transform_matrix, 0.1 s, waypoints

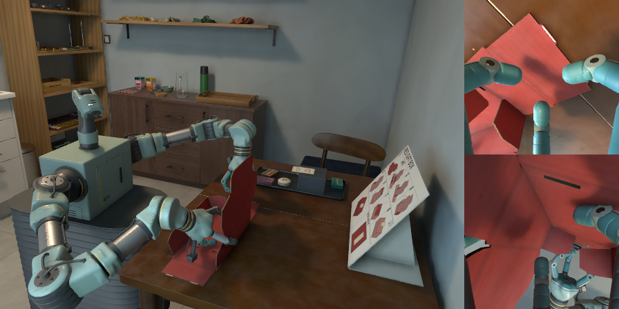R 554 -115 45, 48 66 -58, -81 59 1, 72, tips 0 -44 147, 38 22 146, -38 22 146. L 532 174 38, 4 -20 -98, 27 94 -18, 43, tips 0 30 133, 25 -15 132, -25 -14 132. Base. Camera 793 -962 620, -24 91 -34, 96 27 4
right matrix: -0.346 -0.807 0.479 0.554 -0.463 0.591 0.661 -0.115 -0.816 0.007 -0.578 0.045; gripper: 0.072; thumb: 0.000 -0.044 0.147; index: 0.038 0.022 0.146; middle: -0.038 0.022 0.146
left matrix: -0.961 0.274 0.038 0.532 0.262 0.944 -0.202 0.174 -0.091 -0.184 -0.979 0.038; gripper: 0.043; thumb: 0.000 0.030 0.133; index: 0.025 -0.015 0.132; middle: -0.025 -0.014 0.132
base: 0.000 0.000 0.000

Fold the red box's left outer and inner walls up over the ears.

right matrix: -0.347 -0.806 0.479 0.554 -0.475 0.592 0.651 -0.116 -0.808 -0.002 -0.589 0.031; gripper: 0.099; thumb: 0.000 -0.042 0.147; index: 0.080 0.032 0.140
left matrix: -0.993 0.115 -0.013 0.541 0.116 0.984 -0.137 0.181 -0.003 -0.138 -0.990 0.035; gripper: 0.046; thumb: 0.000 0.031 0.133; index: 0.026 -0.016 0.132; middle: -0.027 -0.016 0.132
